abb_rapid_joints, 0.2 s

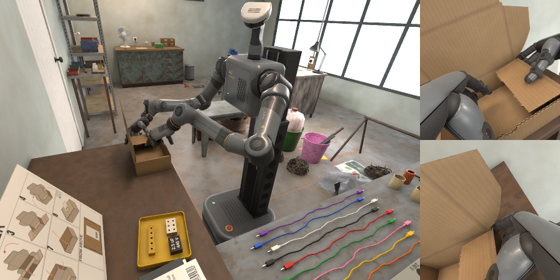R joints 11 29 -18 104 53 -50 68, 611 -111 64, 7 91 -41, 91 -22 -35, 65, tips 17 -8 122, 29 104 124, 6 44 75, -13 40 67. L joints 37 46 -58 121 24 -67 80, 529 8 86, -1 -31 -95, -100 8 -1, 69, tips 17 13 122, 29 -102 125, 6 -44 75, -13 -40 67. Torso joints 653. Base. Camera 687 891 614, -38 -78 -49, -91 41 4
T_ROB_R: MoveAbsJ [11.2,29.4,-17.6,104.2,53.0,-49.6,68.5], vmax, fine, tool0;
T_ROB_R: g_MoveTo 65.1;
T_ROB_R: Set_thumb [16.5,-7.7,122.4];
T_ROB_R: Set_index [28.9,104.1,124.1];
T_ROB_R: Set_middle [5.6,43.8,75.1];
T_ROB_R: Set_ring [-13.1,40.1,66.8];
T_ROB_L: MoveAbsJ [37.2,46.0,-58.3,121.5,23.9,-66.6,80.0], vmax, fine, tool0;
T_ROB_L: g_MoveTo 69.4;
T_ROB_L: Set_thumb [16.7,13.2,121.7];
T_ROB_L: Set_index [28.6,-101.6,124.9];
T_ROB_L: Set_middle [5.6,-43.8,75.0];
T_ROB_L: Set_ring [-13.1,-40.4,66.8];
Set_torso [653.2];
Set_base [0.0,0.0,0.0];

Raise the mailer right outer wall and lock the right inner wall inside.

T_ROB_R: MoveAbsJ [11.3,29.5,-17.7,104.0,52.9,-49.6,68.1], vmax, fine, tool0;
T_ROB_R: g_MoveTo 63.8;
T_ROB_R: Set_thumb [13.9,-6.5,122.5];
T_ROB_R: Set_index [29.1,103.6,124.2];
T_ROB_R: Set_middle [5.6,44.0,75.6];
T_ROB_R: Set_ring [-13.1,40.2,67.5];
T_ROB_L: MoveAbsJ [35.7,43.1,-55.6,121.6,23.0,-65.8,86.4], vmax, fine, tool0;
T_ROB_L: g_MoveTo 69.1;
T_ROB_L: Set_thumb [16.7,13.2,122.1];
T_ROB_L: Set_index [28.8,-105.2,123.4];
T_ROB_L: Set_middle [5.6,-43.9,75.0];
T_ROB_L: Set_ring [-13.1,-40.0,66.8];
Set_torso [652.2];
